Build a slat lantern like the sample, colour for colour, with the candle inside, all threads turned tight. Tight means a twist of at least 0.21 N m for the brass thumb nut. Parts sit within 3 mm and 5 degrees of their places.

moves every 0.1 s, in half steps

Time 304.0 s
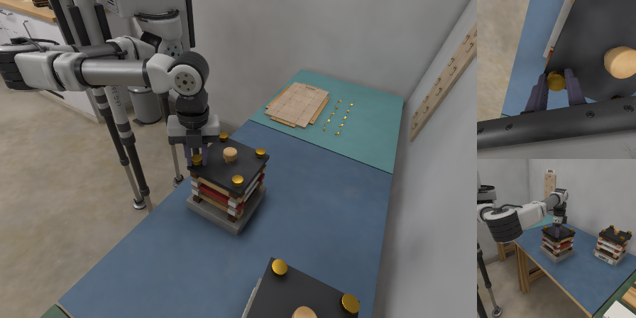C544 R480610356500600501600500502026e392558372

R502500500500618500500
R502500500500618500500
R502500500500618500500
R502500500500618500500
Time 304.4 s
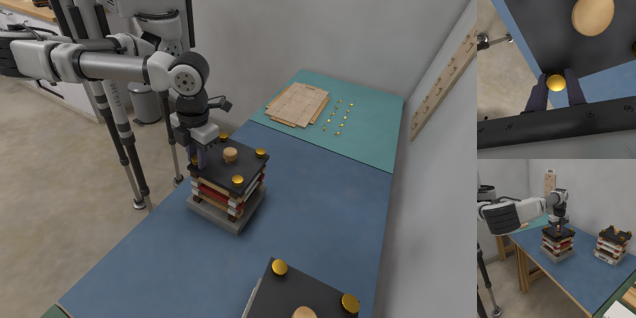C544 R480610356500600501570501429026e392552373

R502500500500618500500
R502500500500618500500
R502500500500618500500
R502500500500618500500
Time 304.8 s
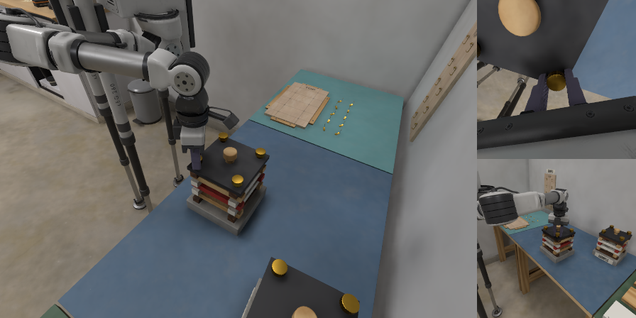C544 R480610356499600501497501400026e393545375

R502500500500618500500e502486504
R502500500500618500500e502494502
R502500500500618500500e502494502
R502500500498618500500e500502498
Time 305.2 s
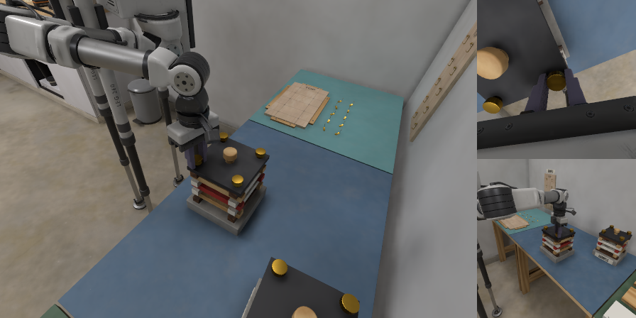C544 R480610356500600501425500434026e393542376

R502500500498618500500
R502500500500618500500e500502498
R502500500500618500500e500504498
R502500500500618500500
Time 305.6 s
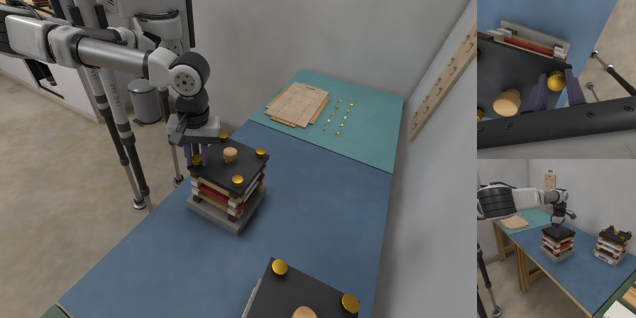C544 R480610356499600501400499509026e393543376

R502500500500618500500e500504498
R502500500500618500500e500506498
R502500500500618500500
R502500500498618500500
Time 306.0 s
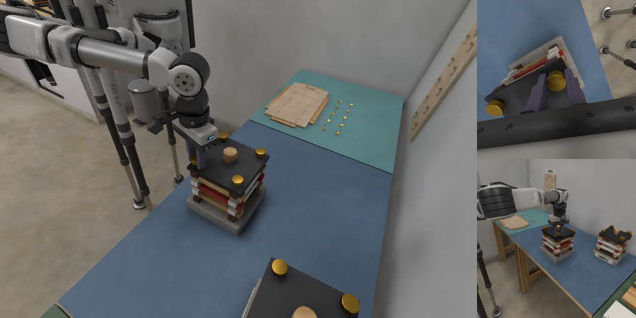C544 R480610356499600501438499579026e393542376

R502500500498610500500
R502500500500572500500
R502500500500530500500
hold
